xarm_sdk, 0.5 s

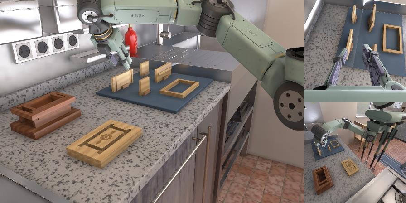R 819 -101 132, 10 -62 -78, -99 -17 1, 43. Base. Camera 254 624 375, 47 -79 -40, -86 -51 -1
arm.set_servo_cartesian([819.5, -101.0, 132.2, 179.2, -38.9, -79.8])
arm.set_gripper_position(303)
base.move(0.0, 0.0, 0.0)

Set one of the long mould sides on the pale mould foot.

arm.set_servo_cartesian([868.8, -143.9, 109.6, 180.2, -42.3, -90.3])
base.move(0.0, -0.2, 0.0)
